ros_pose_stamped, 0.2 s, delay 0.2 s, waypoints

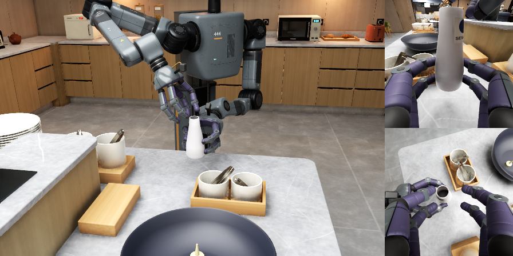R 469 -445 258, 48 25 -84, 47 -88 0, 56, tips 22 -37 176, 22 38 176, -22 37 176, -22 -38 176. L 475 -409 132, 52 -82 -23, -85 -53 0, 50, tips 22 35 175, 22 -34 175, -22 -37 175, -22 38 175. Camera 1478 -1106 666, -77 52 -36, 57 82 -2
right_pose: {position: {x: 0.4689, y: -0.4451, z: 0.2585}, orientation: {x: -0.931, y: -0.233, z: -0.275, w: 0.067}}
right_gripper: {position: 0.0557}
right_thumb: {thumb_x: 0.0220, thumb_y: -0.0374, thumb_z: 0.1756}
right_index: {index_x: 0.0221, index_y: 0.0375, index_z: 0.1758}
right_middle: {middle_x: -0.0221, middle_y: 0.0373, middle_z: 0.1756}
right_ring: {ring_x: -0.0221, ring_y: -0.0377, ring_z: 0.1759}
left_pose: {position: {x: 0.4746, y: -0.4092, z: 0.1323}, orientation: {x: 0.686, y: -0.379, z: 0.543, w: 0.300}}
left_gripper: {position: 0.0500}
left_thumb: {thumb_x: 0.0222, thumb_y: 0.0355, thumb_z: 0.1746}
left_index: {index_x: 0.0221, index_y: -0.0337, index_z: 0.1747}
left_middle: {middle_x: -0.0221, middle_y: -0.0373, middle_z: 0.1749}
left_ring: {ring_x: -0.0221, ring_y: 0.0380, ring_z: 0.1750}

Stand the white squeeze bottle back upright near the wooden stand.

right_pose: {position: {x: 0.4565, y: -0.4350, z: 0.2386}, orientation: {x: -0.935, y: -0.221, z: -0.269, w: 0.066}}
right_gripper: {position: 0.0554}
right_index: {index_x: 0.0221, index_y: 0.0376, index_z: 0.1757}
right_middle: {middle_x: -0.0221, middle_y: 0.0374, middle_z: 0.1756}
right_ring: {ring_x: -0.0221, ring_y: -0.0378, ring_z: 0.1759}
left_pose: {position: {x: 0.4747, y: -0.4091, z: 0.1322}, orientation: {x: 0.684, y: -0.379, z: 0.546, w: 0.300}}
left_gripper: {position: 0.0350}
left_thumb: {thumb_x: 0.0221, thumb_y: 0.0094, thumb_z: 0.1658}
left_index: {index_x: 0.0221, index_y: 0.0010, index_z: 0.1631}
left_middle: {middle_x: -0.0221, middle_y: 0.0028, middle_z: 0.1603}
left_ring: {ring_x: -0.0211, ring_y: -0.0046, ring_z: 0.1573}
